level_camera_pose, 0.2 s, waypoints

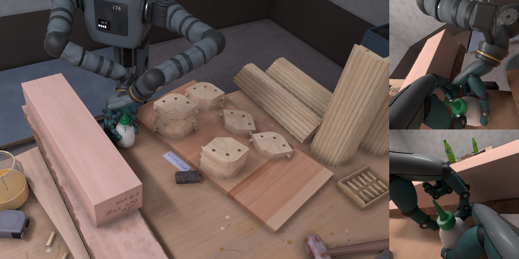R -138 873 916, 49 51 -71, -82 0 -57, 48, tips 17 13 124, 25 74 125, 8 78 124, -10 44 56, -22 41 51. L -151 819 920, -2 100 -5, 96 0 -30, 41, tips 18 -18 124, 23 -74 125, 6 -74 125, -9 -40 65, -21 -39 59. Camera 921, 7 67 74, 99 -10 0
R465718479549551429418500443048t500500500i500500500m500500500r500500500l500500500 L462705480498600495596500470041t500500500i500500500m500500500r500500500l500500500

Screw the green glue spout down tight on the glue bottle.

R465720479549551429418500443033t495532493i498487497m498485495r500499499 L463705481499600496600500495035t497496500i500501500m500502500l500499499
